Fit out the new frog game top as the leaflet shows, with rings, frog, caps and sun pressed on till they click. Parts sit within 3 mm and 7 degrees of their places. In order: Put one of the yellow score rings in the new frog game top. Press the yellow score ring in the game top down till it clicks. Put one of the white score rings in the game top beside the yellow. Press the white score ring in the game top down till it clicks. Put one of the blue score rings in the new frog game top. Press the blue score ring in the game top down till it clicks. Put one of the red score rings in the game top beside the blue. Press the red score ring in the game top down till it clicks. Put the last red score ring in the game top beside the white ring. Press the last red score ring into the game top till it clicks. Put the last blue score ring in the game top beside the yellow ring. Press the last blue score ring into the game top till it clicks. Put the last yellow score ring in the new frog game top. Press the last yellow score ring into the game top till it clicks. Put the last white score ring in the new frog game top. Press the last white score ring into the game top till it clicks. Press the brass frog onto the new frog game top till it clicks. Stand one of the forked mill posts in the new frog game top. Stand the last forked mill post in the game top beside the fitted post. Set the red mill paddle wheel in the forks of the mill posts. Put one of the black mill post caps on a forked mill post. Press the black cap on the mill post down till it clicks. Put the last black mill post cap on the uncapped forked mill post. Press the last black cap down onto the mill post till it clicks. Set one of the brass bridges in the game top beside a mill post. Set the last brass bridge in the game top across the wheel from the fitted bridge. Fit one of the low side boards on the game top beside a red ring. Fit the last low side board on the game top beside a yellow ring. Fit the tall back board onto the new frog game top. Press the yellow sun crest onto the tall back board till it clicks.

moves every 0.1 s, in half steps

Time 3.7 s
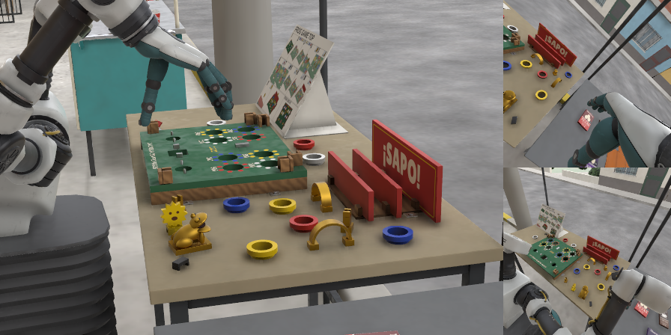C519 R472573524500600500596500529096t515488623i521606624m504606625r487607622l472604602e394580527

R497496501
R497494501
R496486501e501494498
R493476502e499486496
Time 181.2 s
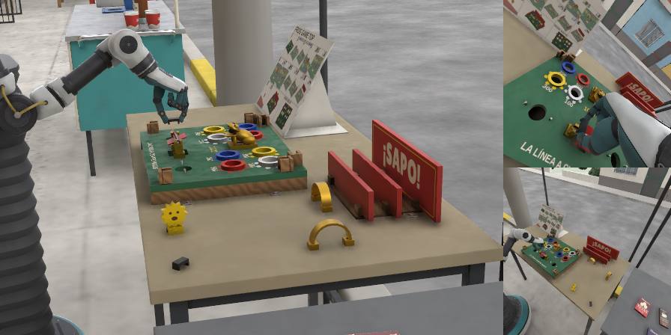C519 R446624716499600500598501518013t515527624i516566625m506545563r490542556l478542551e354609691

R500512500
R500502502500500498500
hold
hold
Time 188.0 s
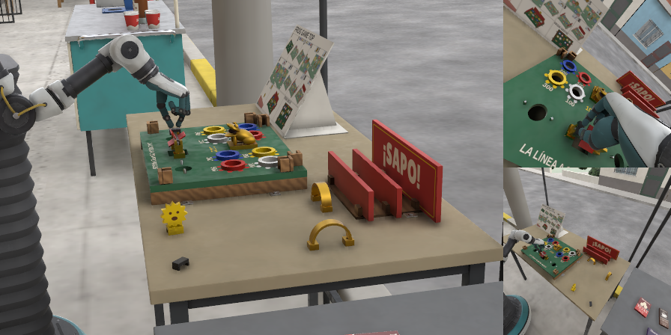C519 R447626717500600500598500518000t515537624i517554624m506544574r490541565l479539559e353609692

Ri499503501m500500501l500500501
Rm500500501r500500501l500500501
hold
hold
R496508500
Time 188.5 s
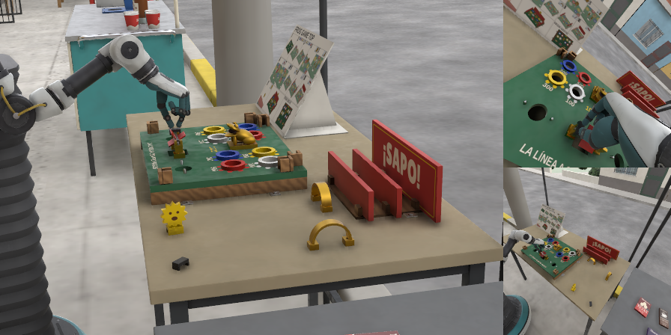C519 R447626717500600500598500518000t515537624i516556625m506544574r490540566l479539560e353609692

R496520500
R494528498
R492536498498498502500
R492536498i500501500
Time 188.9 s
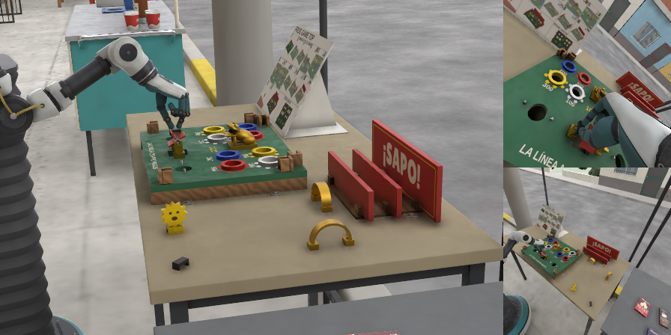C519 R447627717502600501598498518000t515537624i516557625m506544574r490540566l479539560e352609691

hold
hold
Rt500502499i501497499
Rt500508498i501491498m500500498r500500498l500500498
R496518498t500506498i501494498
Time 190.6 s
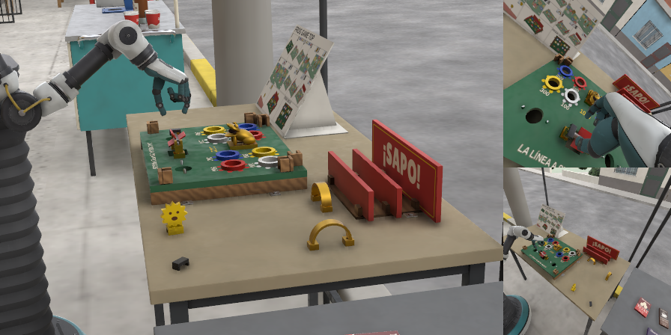C519 R447617715500600500598500519024t515520624i516573625m506544574r490540566l479539559e357608692

B500478488
B501470483
B501463479
B500457476
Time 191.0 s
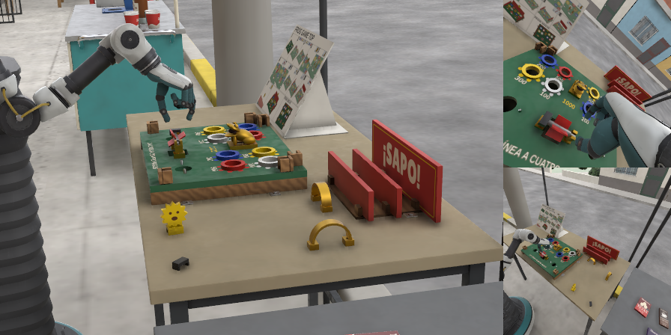C519 R452617696500600500599500513024t515520624i516573625m506544574r490540566l479539559e360608679

B500452474
B500449471
B500447470
B499447470
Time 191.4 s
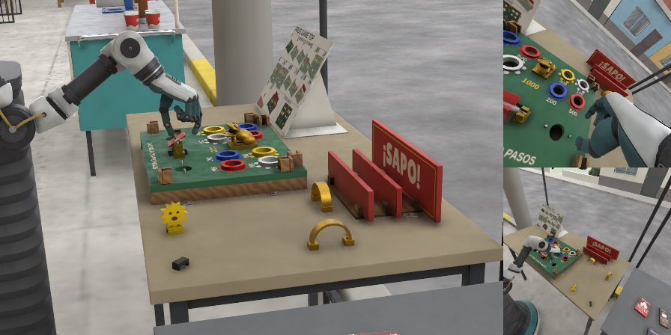C519 R457617663500600500600500505024t515520624i516573625m506544574r490540566l479539559e364608655

B499449472
B500452473
B500457476
B500462478
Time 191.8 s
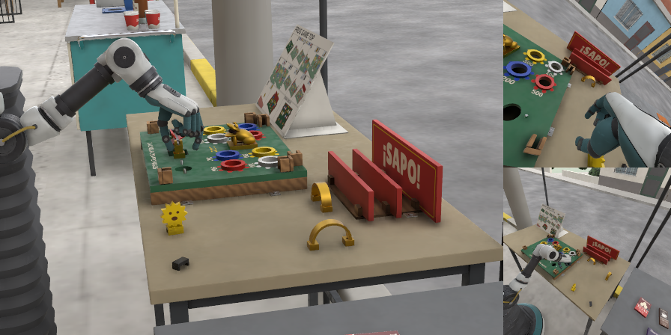C519 R459617634500600500600500497024t515520624i516573625m506544574r490540566l479539559e366608633

B500469482
B500477487
B500486492
hold
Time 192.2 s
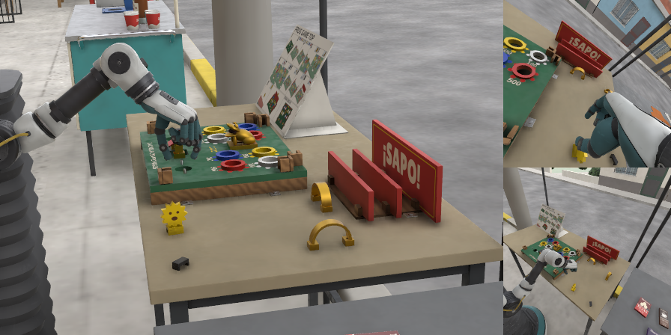C519 R459617621500600500600500494024t515520624i516573625m506544574r490540566l479539559e366608622

hold
R499498503500498500500 B500500500
R499504484500492500500
R501512458500482500500
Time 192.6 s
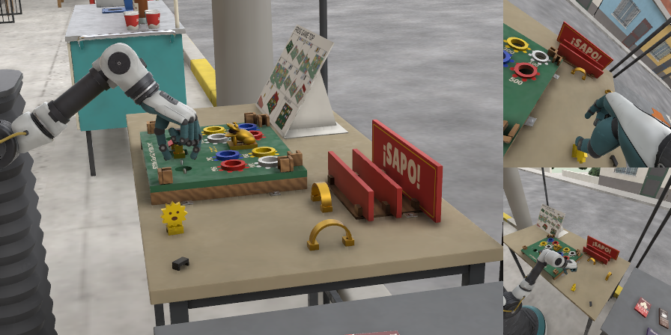C519 R459618620500600500600500497024t515520624i516573625m506544574r490540566l479539559e366608619

R502520434500470500500
R503524423500462500500
R501526420500460500500
R502526422500458500500
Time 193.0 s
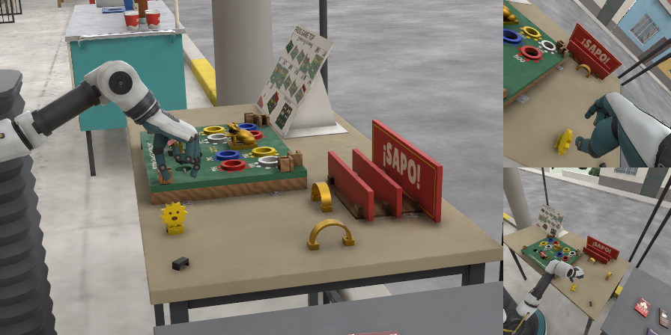C519 R460623604500600500598501522024t515520624i516573625m506544574r490540566l479539559e362602593

R502526422500458500500
R504526421502458499500
R503526419502458499500
R503526417501458497500
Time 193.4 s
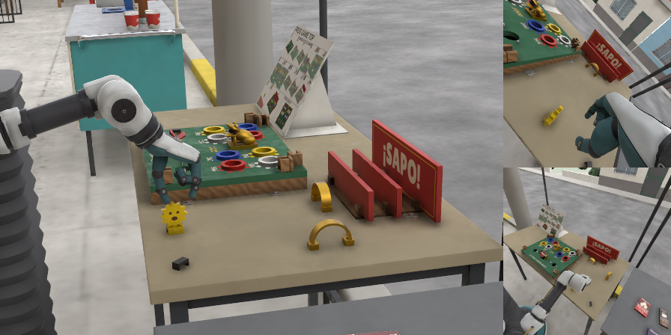C519 R461629588499600500587501549024t515520624i516573625m506544574r490540566l479539559e361590574

R503526417499458498500
R503526417500458500500
R504526421500460500500
R503524425500462500500
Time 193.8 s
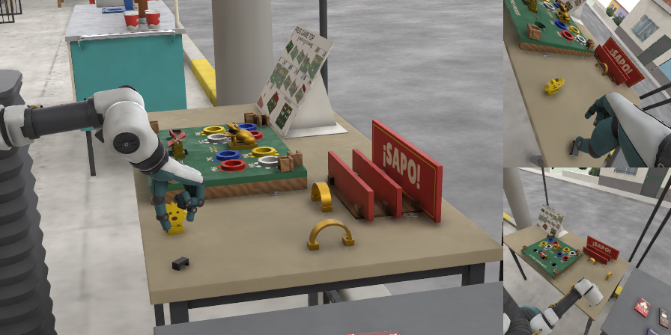C519 R461635572500600500571500571024t515520624i516573625m506544574r490540566l479539559e367582569

R502518441499468498500
R502510460500476500500
R498504480500486500500
R498500494
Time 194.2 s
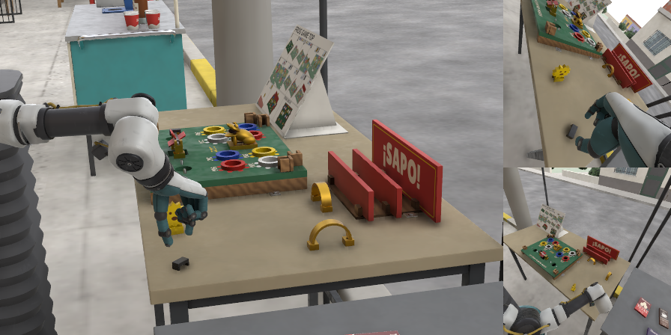C519 R462638564500600501560499580024t515520624i516573625m506544574r490540566l479539559e376579571

R496498501
hold
hold
hold
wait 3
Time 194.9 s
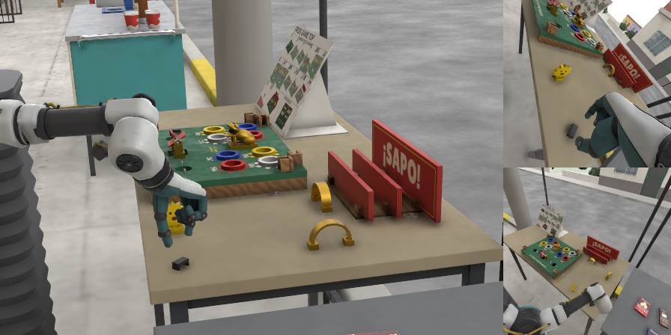C519 R462638564500600500560500580024t515520624i516573625m506544574r490540566l479539559e376579572

R496522501498502501500
R496550501498506501500t500502500i500499500
R497562503
R499550503t500506500i500495500
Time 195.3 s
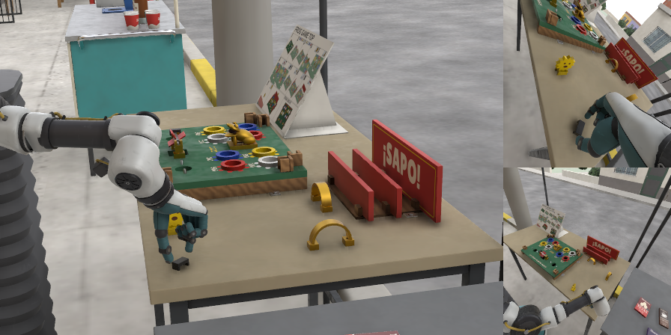C519 R462647564500600500562500579022t515521624i516573625m506544574r490540566l479539559e378581575

R499530504499502498500
R499512503t500505500i500495500
Rt500504500i500495500
Rt500504500i500495500
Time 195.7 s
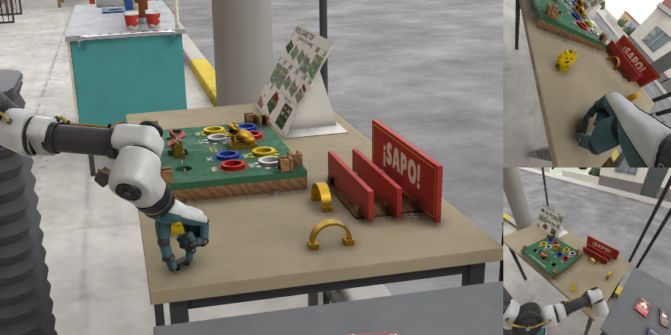C519 R462650564500600500562500578014t515526625i516568626m506544574r490540566l479539559e380582577

Rt500503499i500496499
Rt501510497i501490497m500500497r500500498l500500498
Rt501516495i502484495r500500497l501500497
Rt501517495i502484495m500500497r500500497
Rt501517495i502483495m500500497r500500497l501501497
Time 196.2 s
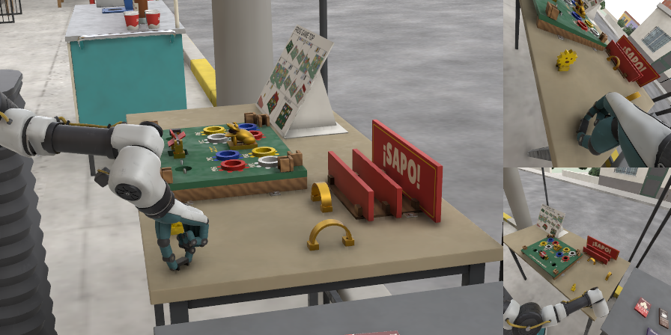C519 R462650564500600500562500578012t515528624i515566625m506544572r490540563l479539557e380582577

R496484501m500500497r500500497
R496460501m500500497r500500497l500500498
R495430504500502500500m500500497r500500497l500500498
R493404511500508500500
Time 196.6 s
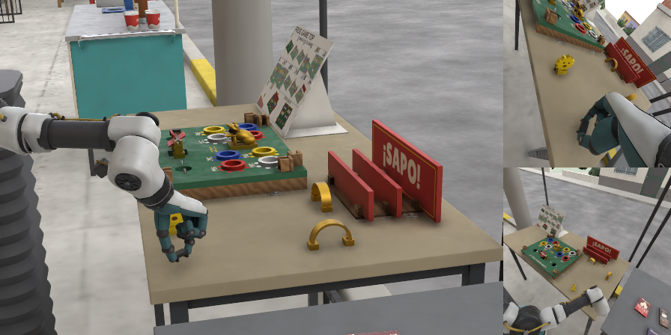C519 R462644564500600499563500578012t515528624i515566625m506544568r490540560l479540554e376581574

R485396519500516500500m500500497r500501497l500501498
R479406532500526500500
R472434543500532500500m500500497l500501498
R470462550500538500500
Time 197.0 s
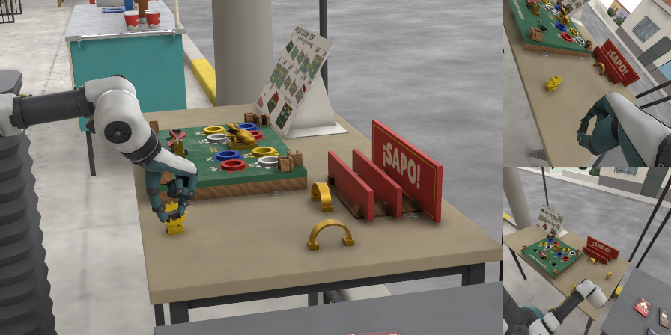C519 R459627569500600499574501567012t515528624i515566625m507544565r490541557l478541552e363575561

R468482550502538499500m500501498r499501499l500501499
R469492552503540501500
R470496550503540501500
R470498550502540499500r500502499
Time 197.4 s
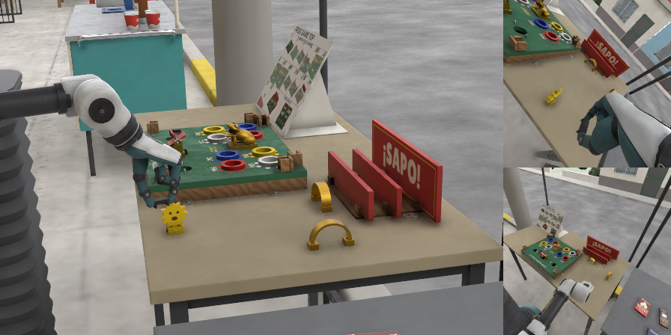C519 R452625578499600499589501546013t515528624i515566625m507545563r490542556l478542551e353571556

R474498542500534500500
R479496534500526500500
R488496521500516500500
R495498510500508500500
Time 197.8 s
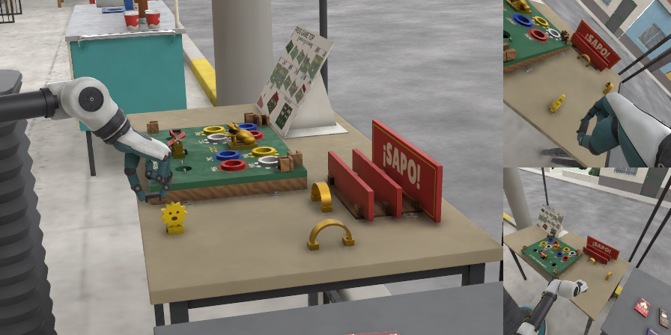C519 R448625585500600499596500529013t515528624i515566625m507545563r490543556l478542551e348574557

hold
hold
hold
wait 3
R501498504
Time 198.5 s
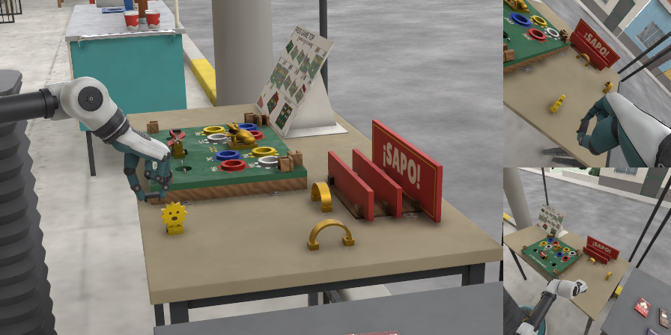C519 R448625585500600499596500527013t515528624i515566625m507545563r490543556l478542551e348575557

hold
hold
R501498502
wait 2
B500501503
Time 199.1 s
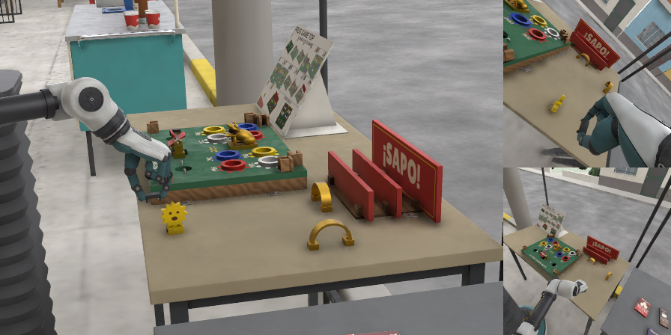C519 R448625585500600499596500528013t515528624i515566625m507545563r490543556l478542551e348576557

B502504513
B503509528
B505514543
Rt500517496 B506518555
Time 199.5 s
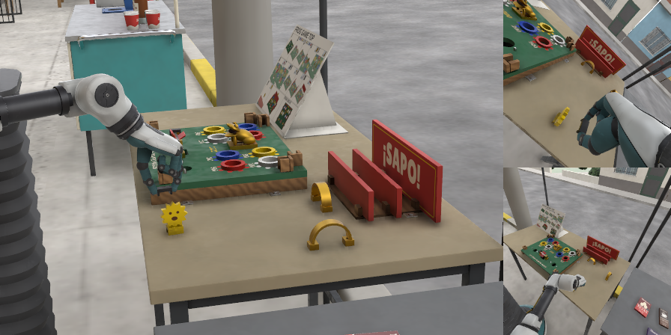C519 R455625597500600500594500534013t515528624i515566625m507545563r490543556l478542551e356576563

B507521564
B508524571
B508525576
B508525575
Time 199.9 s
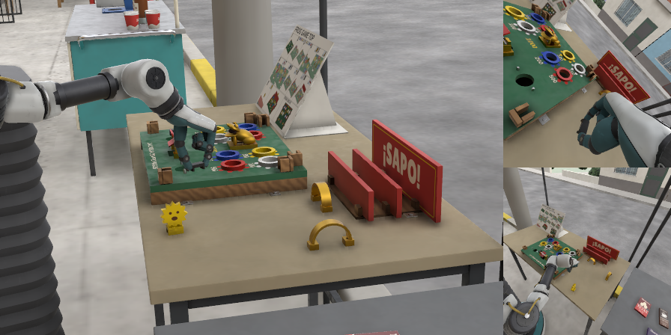C519 R468625635500600499585501552013t514528624i515566625m507545563r490543556l478542551e378576581

B507524573
B507522567
B506518558
B505515546
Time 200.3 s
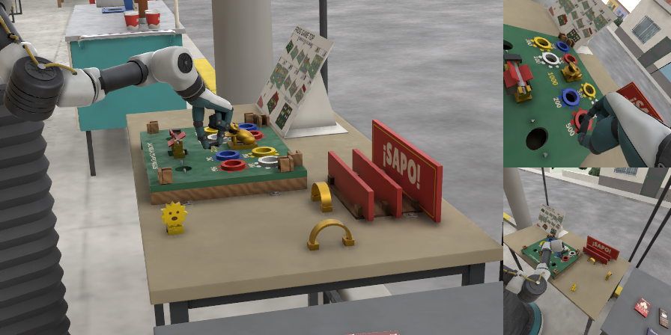C519 R473625673500600499573501568013t514528624i515566625m507545563r490543556l478542551e396576603

B503510532
B502505516
hold
hold
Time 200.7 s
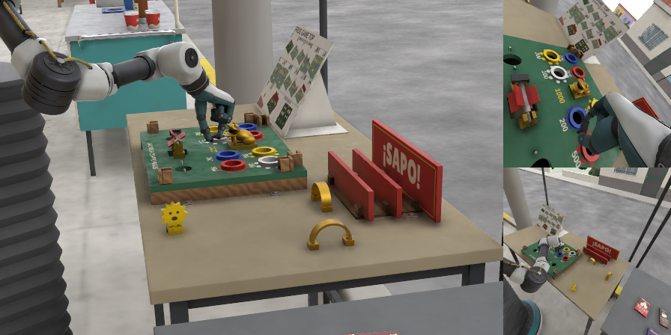C519 R473625685500600499569501573013t514528624i515566625m507545563r490543556l478542551e400575610

hold
hold
hold
hold
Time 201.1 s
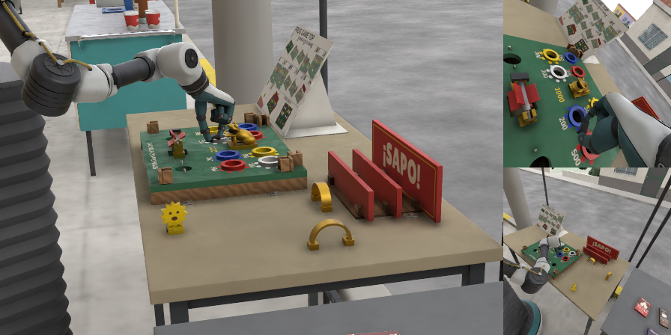C519 R473625684500600499569500572013t514528624i515566625m507545563r490543556l478542551e400576610

hold
Rt503517495
hold
hold
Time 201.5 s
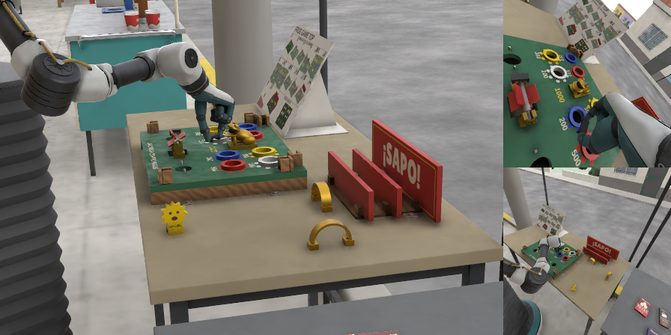C519 R473625684500600499569500572013t515528624i515566625m507545563r490543556l478542551e400576610

R497496503500502500500
R488494510500510500500
R474490515500518500500
R458486522500528500500
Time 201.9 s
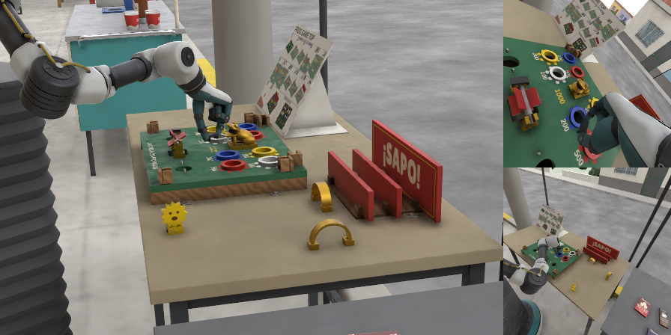C519 R471625686500600499573500568013t515528624i515566625m507545563r490543556l478542551e399577610

R449482528500538500500
R446482531500542500500
R446480531500544500500
R446482531498542500500
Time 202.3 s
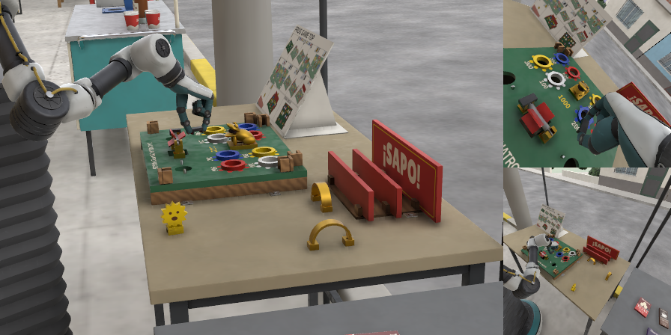C519 R461622691500600500589500546013t515528624i515566625m507545563r490543556l478542551e389593620

R446486531498542500500
R451496528498538500500
R458506523500532500500
R474520515498518500500
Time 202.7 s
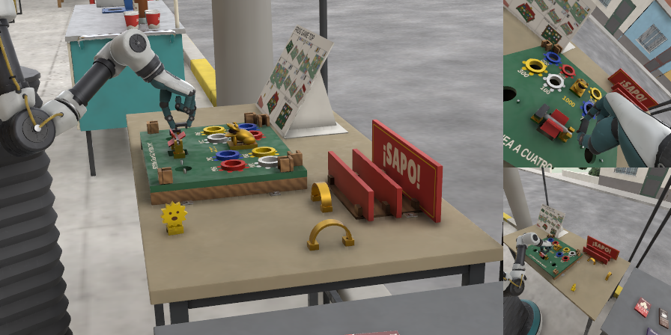C519 R452621696500600500598500522013t515528624i515566625m507545563r490543556l478542551e374609644

R488530508498508500500
R498526502
hold
R500502502
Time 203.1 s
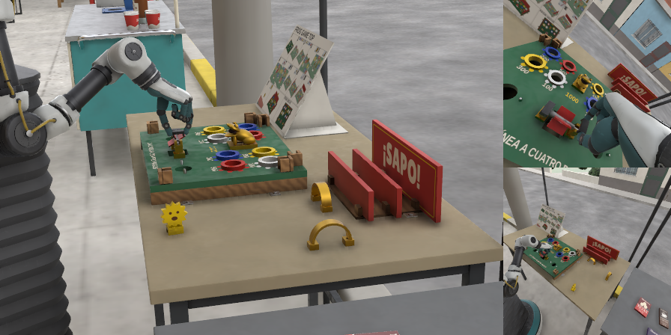C519 R450625696500600499598500518013t515528624i515566625m507545563r490543556l478542551e369611648

hold
R497498503
Rt501517495
hold
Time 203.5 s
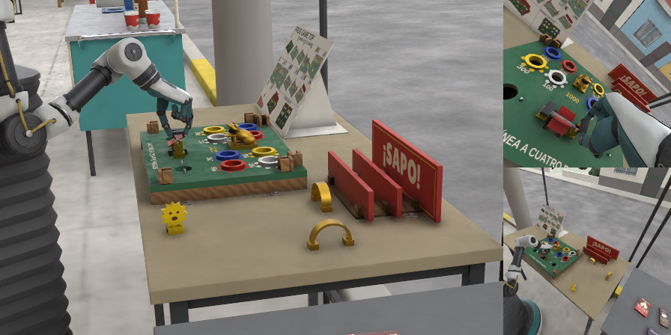C519 R450626697500600499598500518013t515528624i515566625m507545563r490543556l478542551e368611648

R500500502502500500500
R498506502508500502500
R498512502510500502500
R498514502
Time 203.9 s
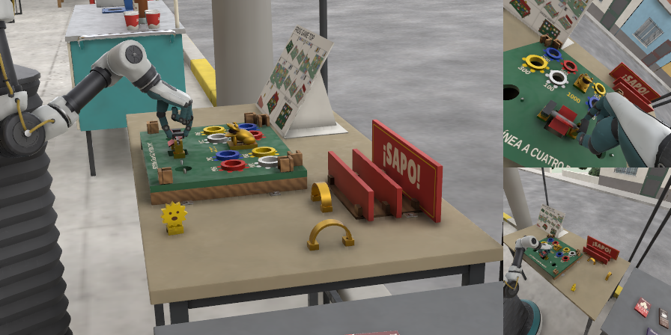C519 R450627697500600503598500518013t515528624i515566625m507545563r490543556l478542551e369610645

R498514502
R497508503
hold
R500500502
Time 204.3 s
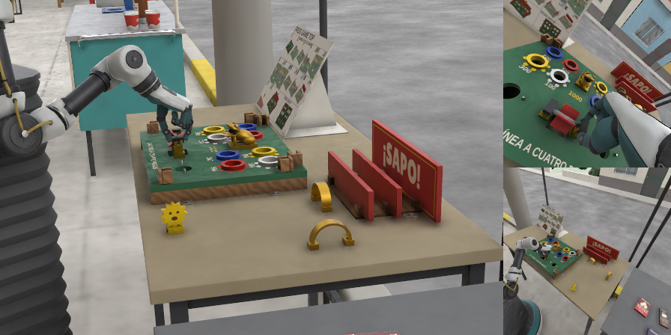C519 R450629697499600504598500518013t514528624i515566625m507545563r490543556l478542551e367610644

hold
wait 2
Rt500509498i501491498
Rt500499500i500499500
R502486502494500499500t500498500i500502500
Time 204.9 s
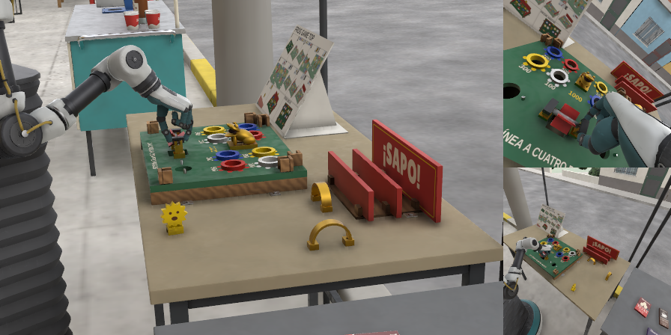C519 R450629697499600504598500518015t514526625i515567626m507545563r490543556l478542551e367610644

R502474502490500498500t501504499i501497499m500499512r500497510l501497509
R502474502t502512498i502489498m500499510r500497509l501497507
R500484502t502518496i502483496m500500504r500499504l501499503
Rt502519495i503481495m500500497r500500497l501501498
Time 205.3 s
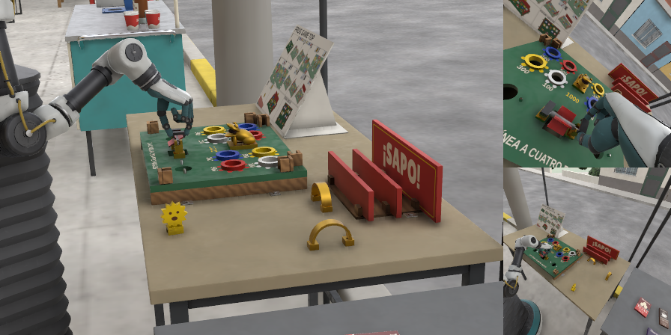C519 R450626697500600500598500518012t515528625i515567626m507544571r490541563l479539557e369611647

Ri503481494r500500497
Rm500500497r500500497l500500498
Rm500500497r500501497l500500498
Rm500500497l500500498
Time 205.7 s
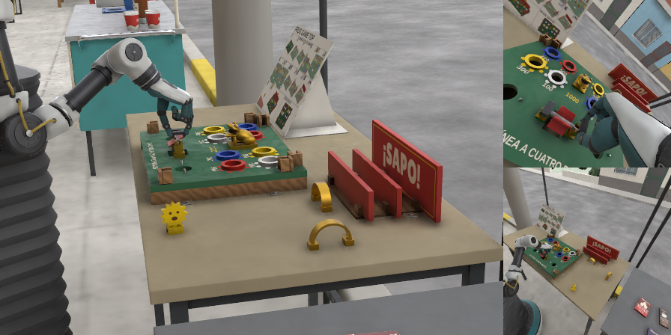C519 R450626696500600500598500518012t515528625i516566626m507544566r490541559l479540554e369611647

hold
Rm500500497r500501498l500501498
hold
R498510502
R496522501m500501499r499501499l500501499
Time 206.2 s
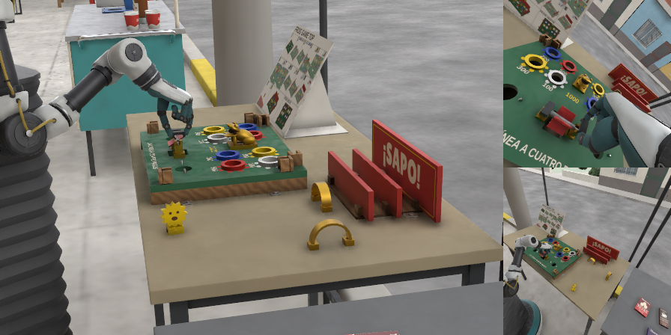C519 R450626697500600500598500518012t515528625i516566626m507544563r490542557l478541552e369611647

R494530501
R494526501
R496516501
hold
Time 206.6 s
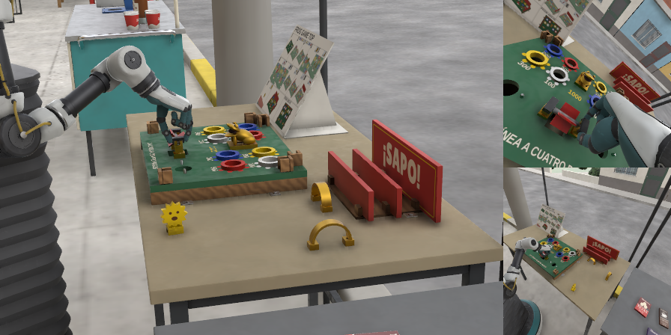C519 R450630696501600500598499518012t515529624i516567625m507545562r489543556l478542551e366611647

hold
R498506502
R498500502500500500500t502513496i502486496
R500498502t500505499i500495499
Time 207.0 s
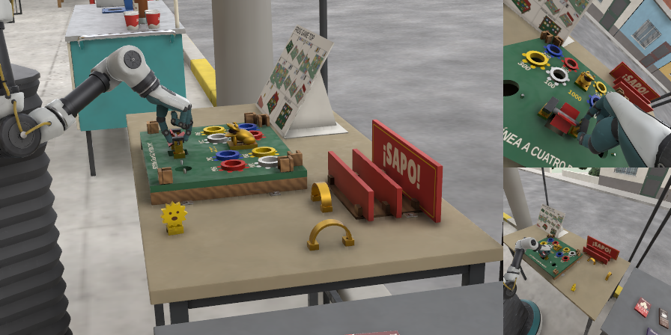C519 R450630696501600501598499518012t515528624i516567625m507545562r489543556l478542551e366611647

R500498502t500499500i500501500
Rt500497500i500503500
R500496502t500495500i500505500
R502484502498500502500t500493500i500506500m500499505r500498503l501498504
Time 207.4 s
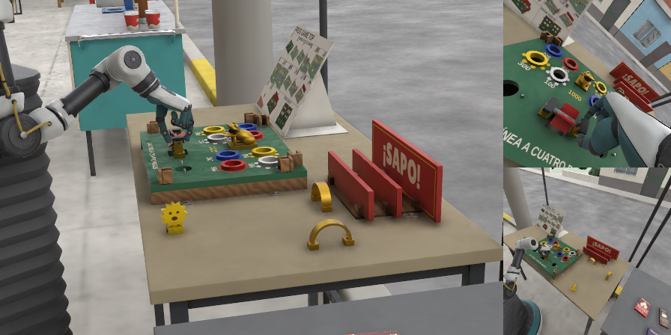C519 R450629696501600500598499518019t514524624i515571626m507545563r489543556l478542551e366611647

R503472503t501507500i500494500m499499512r501497510l501497509
R503474503500500502500t500513500i500488500l501498508
R502484502t500513500i500487500
Rt500503499i500496499
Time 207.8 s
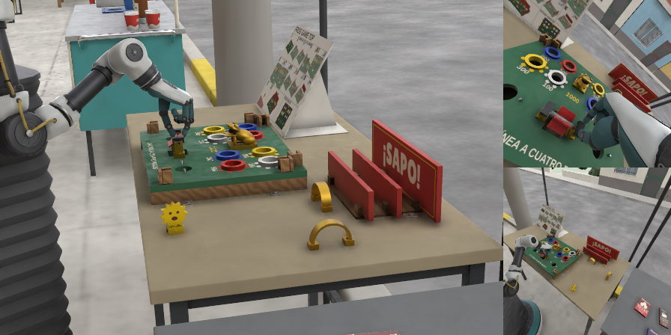C519 R451626697500600500598500518003t515535625i515561626m506544574r490540566l479539560e369611647

Rt501508497i501491497m500500499r500501499l500500499
Rt501502499i501496499m501500500r499500500l500500499
Rt501508498i501491498m500500498r500500498l500500498
Rt501511496i502489496m500500497r500500497l501500497
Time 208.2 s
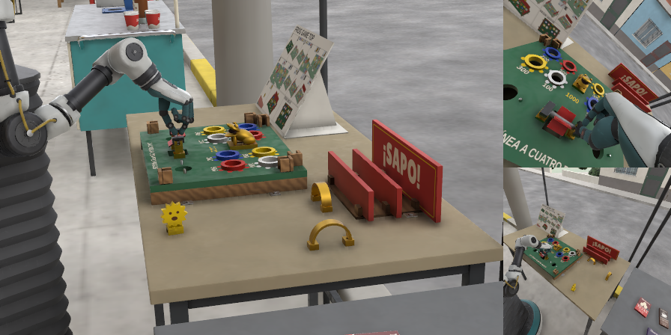C519 R451626697500600500598500518000t516540622i517553624m506544573r490540565l479539558e369611647

Rt501513495i502488495
Rt500507498i501494498m500500497r500500497l501501497
Rt500497501i500502501m500500497r500500497
Rt499494502i499506502m500500504r500500504l500500504
Rt500498501i500503501m500500504r500500504l500499504
